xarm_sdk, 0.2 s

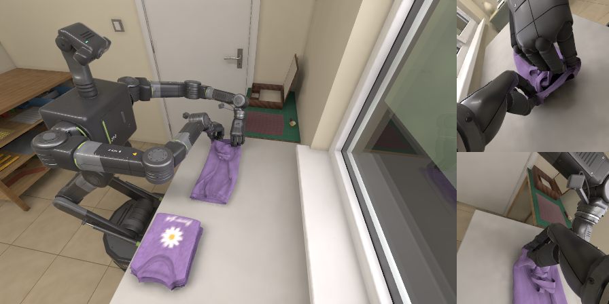R 451 224 74, 0 10 -100, 43 90 9, 0, tips 15 40 124, 22 51 126, 4 49 125, -13 47 121, -28 49 110. L 560 240 46, 0 3 -100, 0 100 3, 0, tips 15 -45 121, 20 -59 126, 5 -57 125, -13 -51 122, -28 -54 110. Base. Camera 666 -626 749, -12 74 -66, 99 16 1
right.set_servo_cartesian([450.7, 223.6, 74.4, 174.8, -2.4, 154.8])
right.set_gripper_position(0)
right.move_thumb(14.6, 40.1, 123.6)
right.move_index(21.7, 51.0, 125.9)
right.move_middle(3.9, 49.2, 125.4)
right.move_ring(-13.0, 46.8, 121.5)
right.move_little(-27.9, 48.9, 109.5)
left.set_servo_cartesian([559.5, 240.2, 45.9, 178.1, -0.1, 179.7])
left.set_gripper_position(0)
left.move_thumb(15.0, -44.8, 121.0)
left.move_index(20.5, -58.6, 125.7)
left.move_middle(5.1, -57.1, 124.8)
left.move_ring(-12.9, -51.5, 121.5)
left.move_little(-27.6, -53.6, 109.7)
base.move(0.0, 0.0, 0.0)

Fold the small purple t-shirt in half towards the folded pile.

right.set_servo_cartesian([450.7, 223.7, 74.1, 174.8, -2.4, 154.8])
right.move_thumb(21.3, 82.2, 97.6)
right.move_index(17.7, 23.5, 110.7)
right.move_middle(5.6, 36.8, 118.6)
right.move_ring(-13.0, 46.7, 121.4)
right.move_little(-27.8, 49.5, 109.5)
left.set_servo_cartesian([564.0, 229.3, 59.2, 175.6, 0.0, 179.6])
left.move_thumb(21.0, -77.7, 100.1)
left.move_index(19.6, -32.4, 113.3)
left.move_middle(4.7, -45.5, 119.3)
left.move_ring(-12.8, -52.1, 121.6)
left.move_little(-27.7, -54.0, 109.7)
